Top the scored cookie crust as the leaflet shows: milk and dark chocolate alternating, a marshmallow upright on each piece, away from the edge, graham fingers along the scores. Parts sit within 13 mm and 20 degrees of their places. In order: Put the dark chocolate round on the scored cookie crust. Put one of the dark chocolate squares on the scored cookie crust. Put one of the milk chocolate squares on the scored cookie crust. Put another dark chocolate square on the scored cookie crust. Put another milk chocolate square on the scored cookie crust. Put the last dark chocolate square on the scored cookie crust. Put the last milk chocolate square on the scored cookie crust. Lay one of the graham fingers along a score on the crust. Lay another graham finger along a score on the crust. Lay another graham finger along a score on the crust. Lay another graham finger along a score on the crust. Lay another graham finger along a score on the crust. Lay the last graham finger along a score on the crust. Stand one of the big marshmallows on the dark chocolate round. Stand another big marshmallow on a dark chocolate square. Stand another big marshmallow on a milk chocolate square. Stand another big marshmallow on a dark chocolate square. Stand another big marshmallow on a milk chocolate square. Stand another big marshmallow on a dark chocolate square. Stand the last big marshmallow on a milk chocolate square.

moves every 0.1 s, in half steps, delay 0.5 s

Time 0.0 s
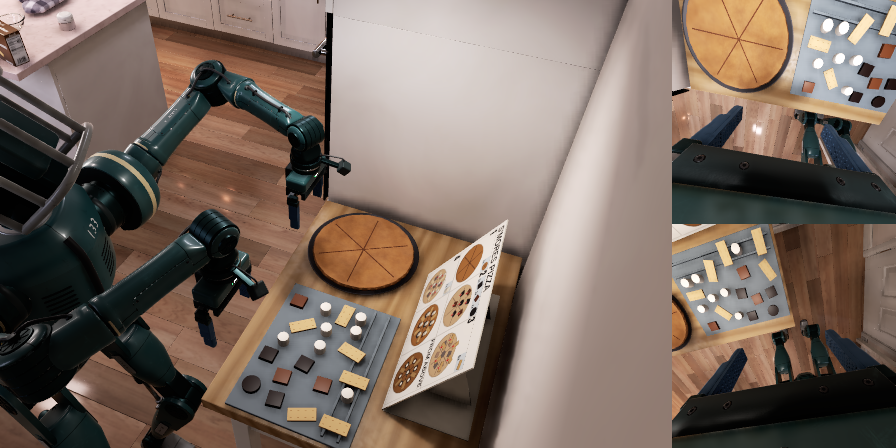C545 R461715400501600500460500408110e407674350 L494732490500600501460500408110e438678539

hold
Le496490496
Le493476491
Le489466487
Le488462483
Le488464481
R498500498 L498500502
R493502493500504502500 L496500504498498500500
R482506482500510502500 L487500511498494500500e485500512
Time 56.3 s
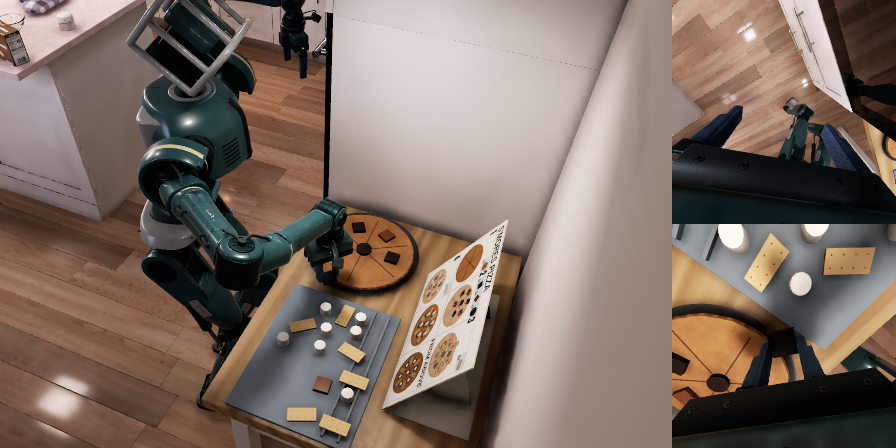C545 R508780484499600499412499452034e467704425 L479732652500600500544500410110e405675666

R502506502
hold
R500502500
hold
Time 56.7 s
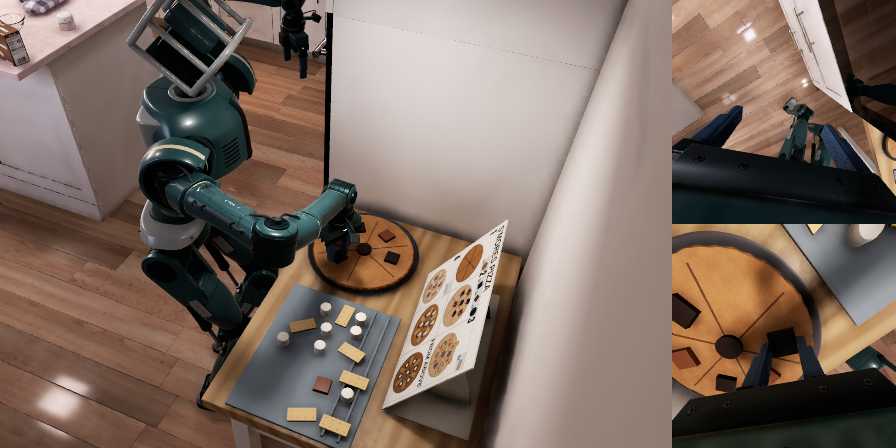C545 R515782501500600500420500440034e481704438 L479732653500600500544500410110e405675666

hold
R500512498500502500500
R499522496
R499524496
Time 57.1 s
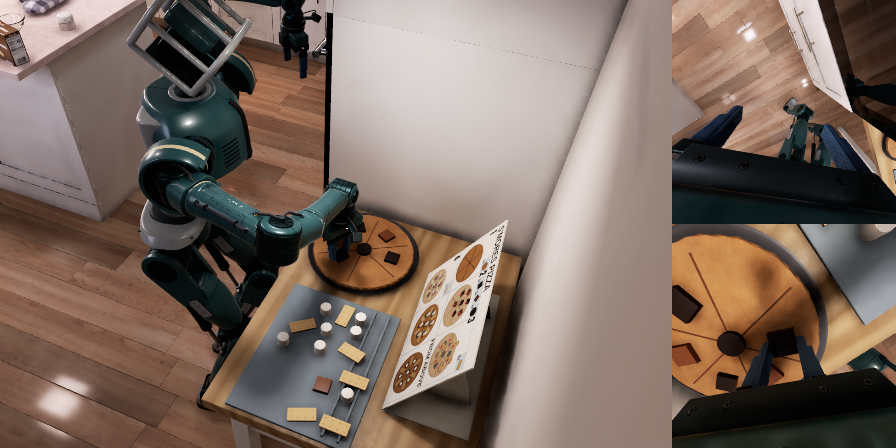C545 R515783502500600500421500439034e482705439 L479732653500600500545500410110e405675666

R502520500
R500514502
R500510500500500500507
hold
hold
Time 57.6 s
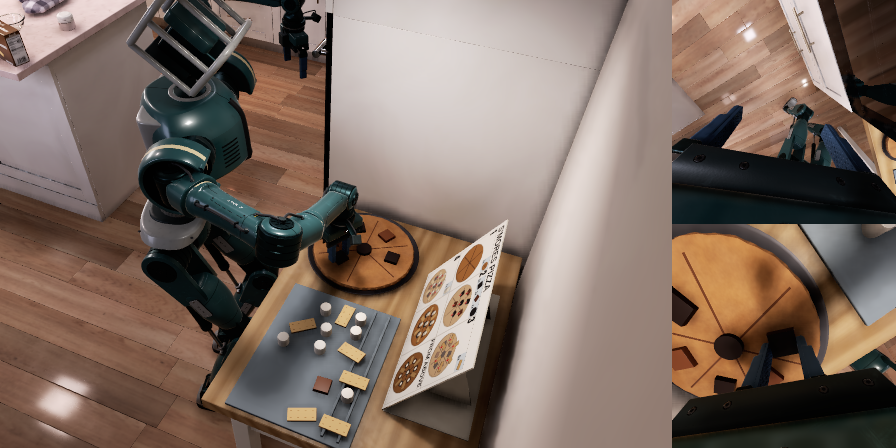C545 R515786502500600500421500439034e482707439 L479732653500600500545500410110e405675666

hold
R500498500
R500488500
R500476500
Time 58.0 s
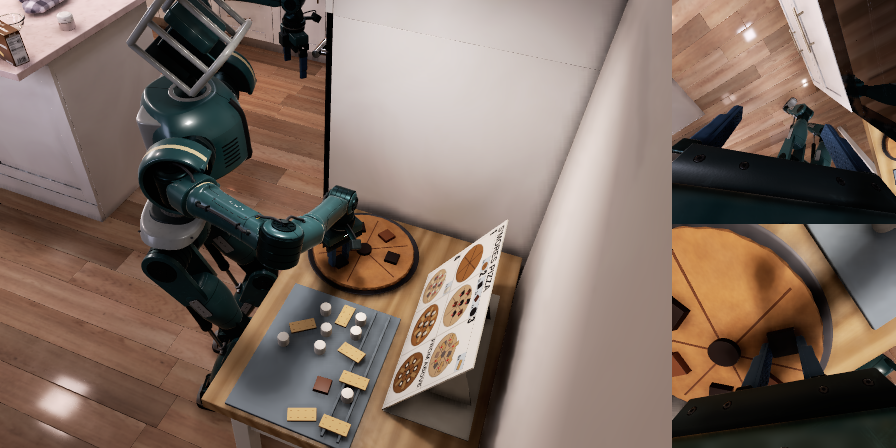C545 R515788502500600500421500439039e482708439 L479732653500600500545500410110e405675666

R501464494500502500500
R499462486500506500504
R496474462500512500500
R493492436500518500500
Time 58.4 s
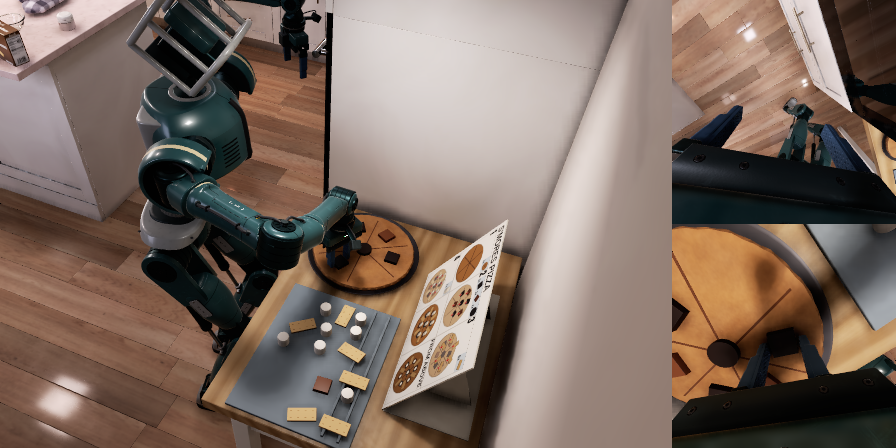C545 R515788502500600500421500439041e482708439 L479732653500600500545500410110e405675666

R488500404500528500500e437500442
R485502382500536500500e419498433
R484500366500540500500
R483500361500542500500
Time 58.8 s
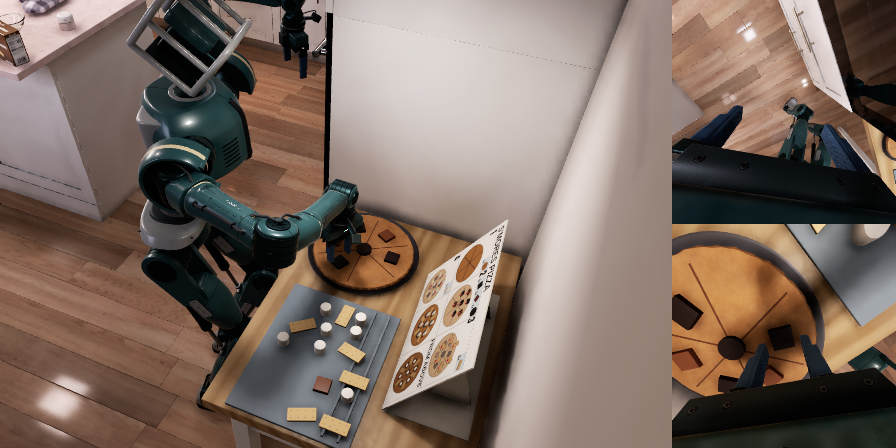C545 R515781498500600500418500443045e479704436 L479732653500600500545500410110e405675666

R484500356500544500500
R484500356498542500500
R484500358498542500500
R484500358498542500500
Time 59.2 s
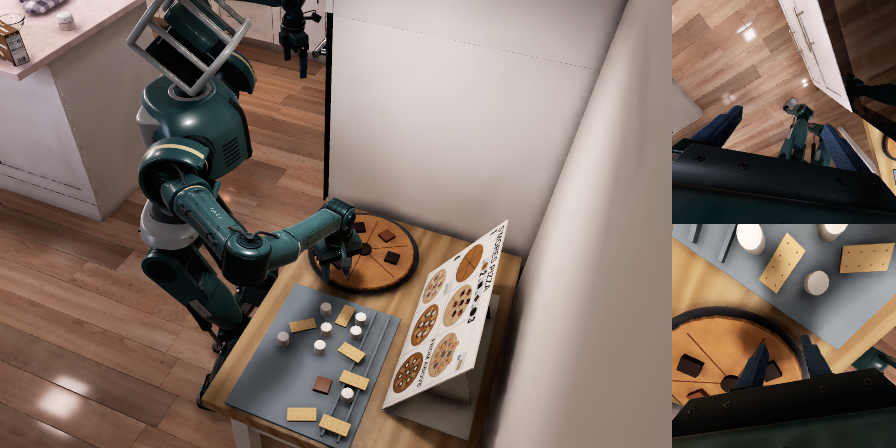C545 R512781478500600500408500461045e468704426 L479732653500600500545500410110e405675666

R485502362498542502500
R487502372498538500500
R488500396500530500500
R489500420500524500500
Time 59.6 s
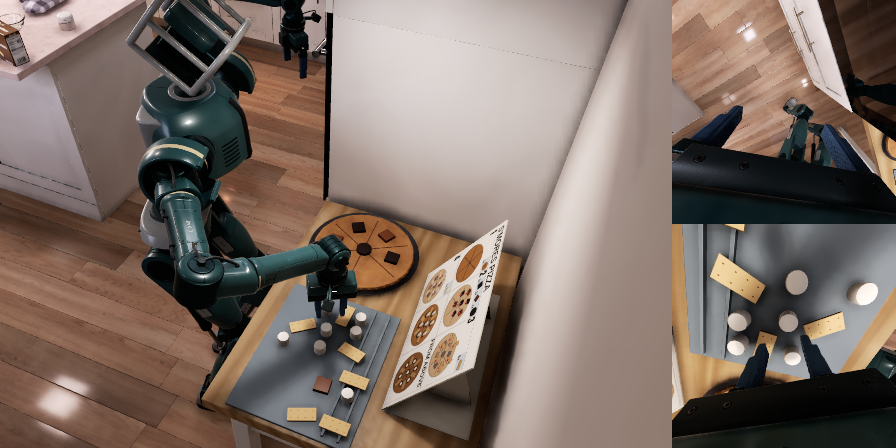C545 R509781448501600501400501491045e446707415 L479732653500600500545500410110e405675666

R495500448498516500500
R498500470498510500500
R499502488
R499506496
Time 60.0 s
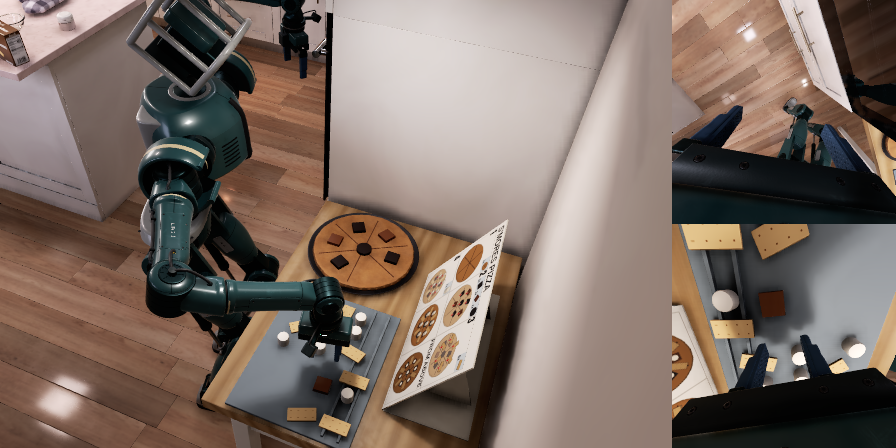C545 R506781418500600501403500522045e432710411 L479732652500600500544500410110e405675666

hold
hold
hold
R505518503
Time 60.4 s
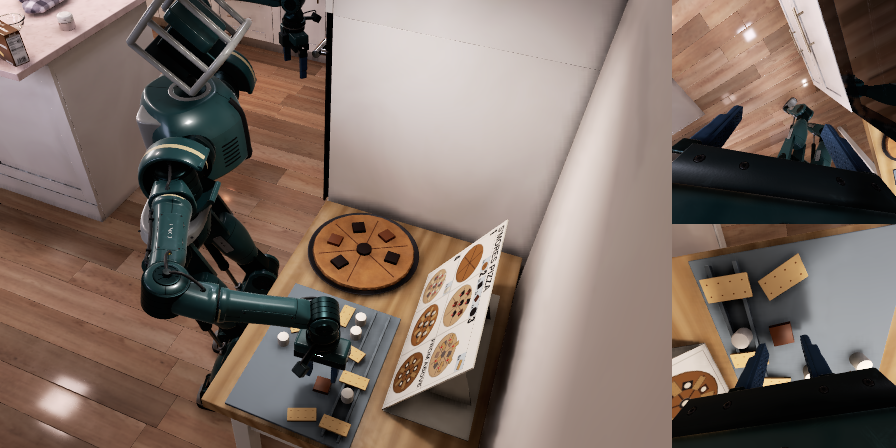C545 R505781410500600501405500531045e431710411 L479732653500600500544500410110e405675666

R507534503500500500497
R504540501e515498503 Le500500498
R502534500500500498497
R500522500
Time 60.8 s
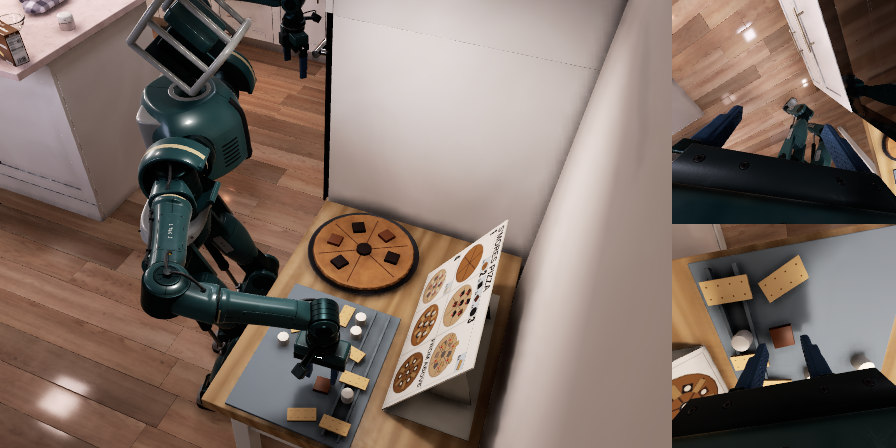C545 R505782410500600500405500531045e431710411 L479732653500600500544500410110e405675666

R498514500498500500497
R500508500
R500502500500500500497
R500500500
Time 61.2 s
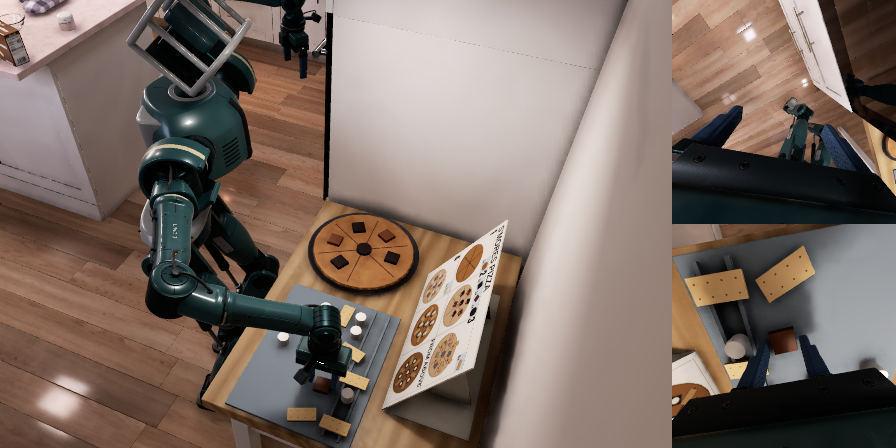C545 R506788410500600500405500531039e434711412 L479732652500600500545500410110e405675665

R500498500
R502488500
R500476502500500500497
R501464506500498500496
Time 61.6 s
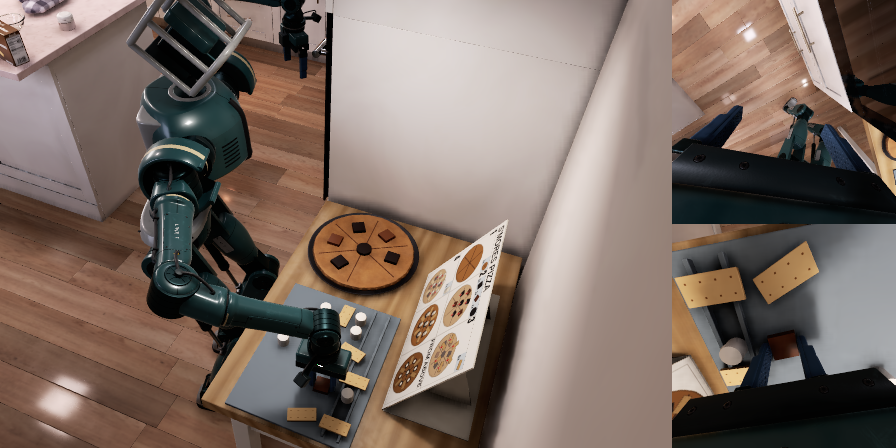C545 R506791410500600499405500531035e435711412 L479732653500600500545500410110e405675665

R505460513500498500508
R513468534500496500500
R520480557500492500500
R530486586500486502500
